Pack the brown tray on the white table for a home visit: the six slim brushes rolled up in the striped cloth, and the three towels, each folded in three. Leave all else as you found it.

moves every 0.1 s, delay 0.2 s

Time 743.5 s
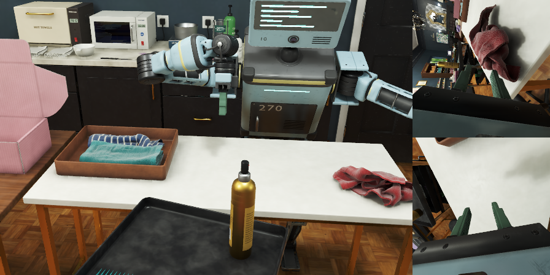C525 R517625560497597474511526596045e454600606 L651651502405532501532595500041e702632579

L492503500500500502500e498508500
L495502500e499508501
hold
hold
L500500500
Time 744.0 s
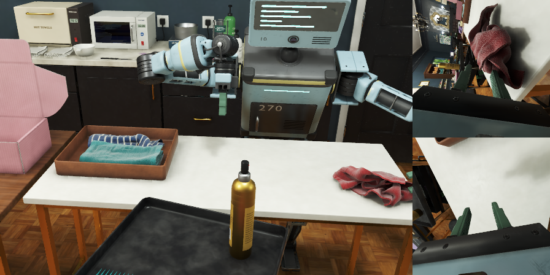C525 R517625560497597474511526596045e454600606 L648653502404529501529596500041e701636579

hold
L500500501
hold
L499499502
L498498505e503506504
L497498506
L496499505
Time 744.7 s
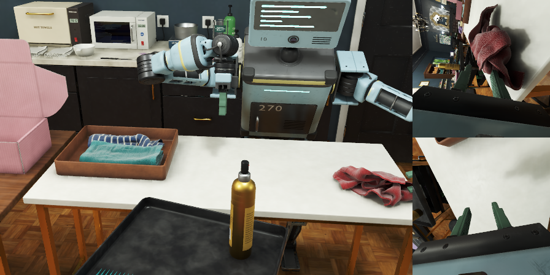C525 R517625560497597474511526596045e454600606 L647653503404529501529596500041e701636580

L494499504
L493501503
L492502501
L491503500
L492503500
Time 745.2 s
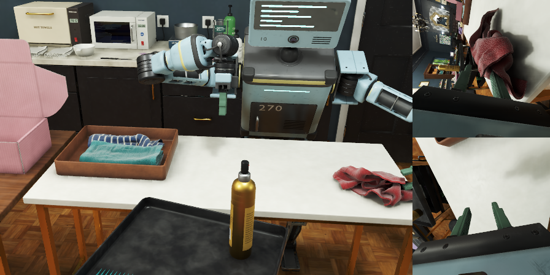C525 R517625560497597474511526596045e454600606 L645652506404529501529596500041e703638582

L494502500
L496501500
hold
hold
hold
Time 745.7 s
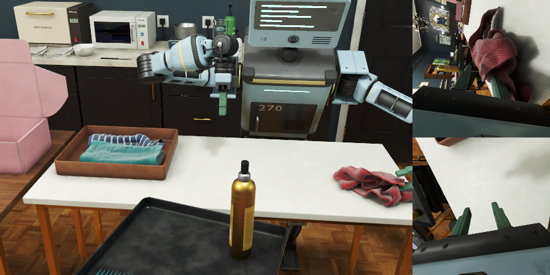C525 R517625560497597474511526596045e454600606 L641653506404529501529596500041e703639582

L500500498
L500500497500501500494
L499501497
L499501498500500500494
L500502499
L500502500500500500494
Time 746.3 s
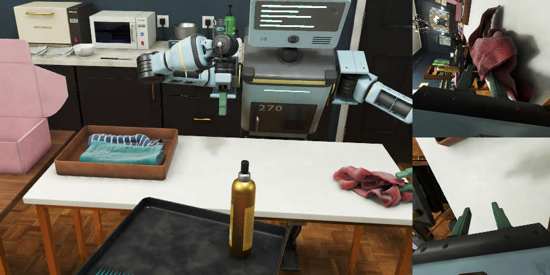C525 R517625560497597474511526596045e454600606 L641654504404529502529596500031e701639580

L500502500
L500501500500500500494
L500501500
L500500500500500500494
L500500500
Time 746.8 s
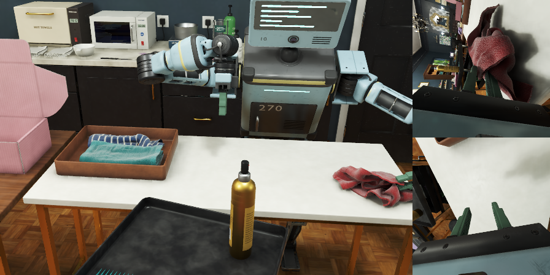C525 R517625560497597474511526596045e454600606 L641654504404529502529596500019e701640580

L500500500500500500496
hold
L500500500500500500497
hold
L500500500500500500497
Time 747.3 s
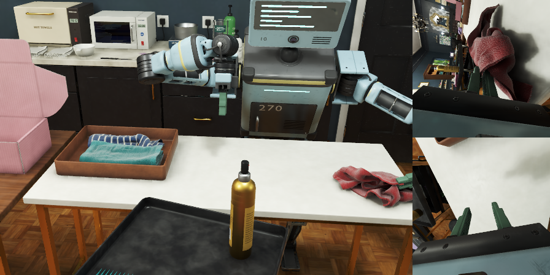C525 R517625560497597474511526596045e454600606 L641654504404529502529596500003e701640580

hold
hold
L500500500500500500504
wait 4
L499497500
L499494501500499499500
L499490501500498498500
L498486501500498498500
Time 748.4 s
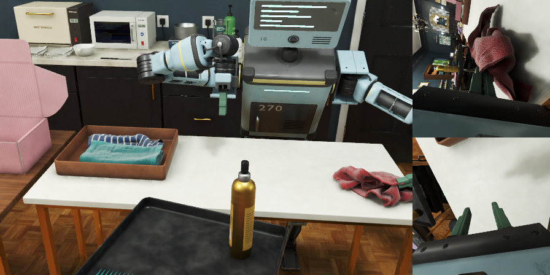C525 R517625560497597474511526596045e454600606 L641654504404529502529596500003e701640580

L497481502500498497500
L497478502500497496500
L496474503500496495500
L495471503500496495500
L496469503500496495500e507480503
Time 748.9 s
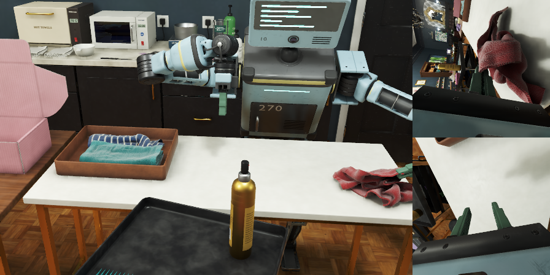C525 R517625560497597474511526596045e454600606 L640646505406534498534594501003e704636582

L496469503500496494500e505480501
L495469503500496494500e502483499
L493470503499496495500e501484499
L491469502498496495500
L490469502497496494500
